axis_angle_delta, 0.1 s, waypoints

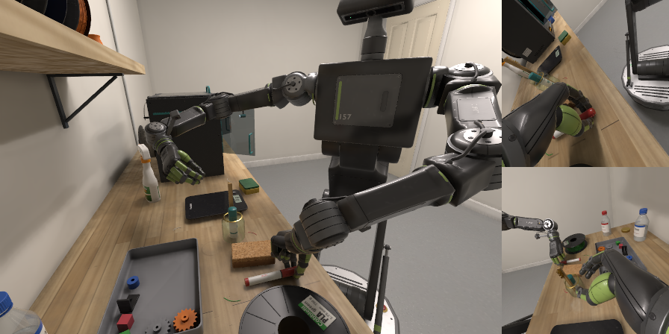R 389 -404 182, -33 72 -61, 90 43 2, 24, tips 15 27 124, 24 67 126, 6 67 126, -10 40 66, -21 39 60. L 442 -84 17, 4 -3 -100, 70 71 1, 15, tips 15 -32 124, 24 -62 126, 6 -63 125, -10 -40 64, -21 -40 58. Camera 853 39 439, -81 -46 -35, -48 87 -3

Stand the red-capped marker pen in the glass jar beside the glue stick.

right gripper: 2.5; thumb: 0.0 0.0 0.0; index: 0.0 0.0 0.0; middle: 0.0 0.0 0.0; ring: 0.0 0.0 -0.1; little: 0.0 0.0 0.0
left position: -1.7 -1.0 3.0; rotation: -0.18 0.72 0.67 11.5; gripper: 0.0; thumb: 0.2 -2.0 -0.7; index: -0.2 1.1 -0.4; middle: -0.1 1.0 -0.4; ring: 0.0 0.0 -0.5; little: 0.1 -0.1 -0.3
